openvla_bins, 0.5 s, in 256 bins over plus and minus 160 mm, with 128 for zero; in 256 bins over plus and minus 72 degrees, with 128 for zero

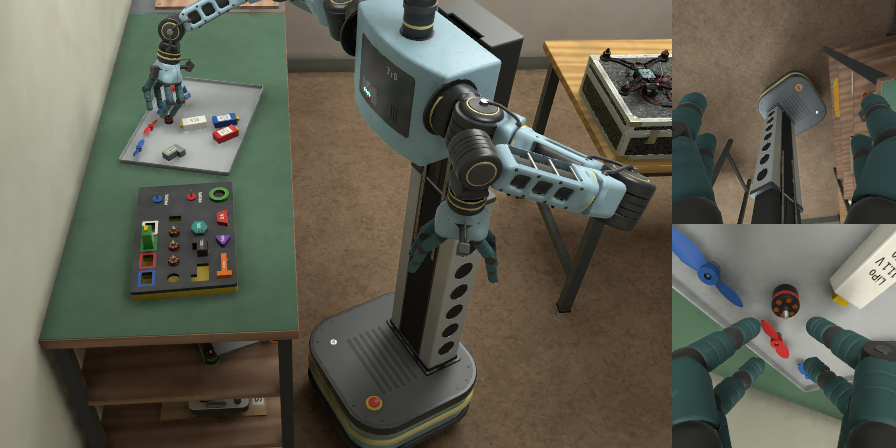R -470 -312 1940, -24 86 46, 78 45 -44, 34, tips 19 -25 131, 19 25 131, -19 24 131, -19 -24 131. L 195 64 1196, -3 72 70, -99 -12 9, 112, tips 19 66 131, 19 -66 131, -19 -66 131, -19 66 131. Base. Camera 2046, 3 -72 -70

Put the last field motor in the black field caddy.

129 129 127 128 128 128 77 128 128 128 128 128 128 128 128 128 128 128 128 128 128 128 128 128 128 255 128 128 128 128 128 128 128 128 128 128 128 128 128 128 128
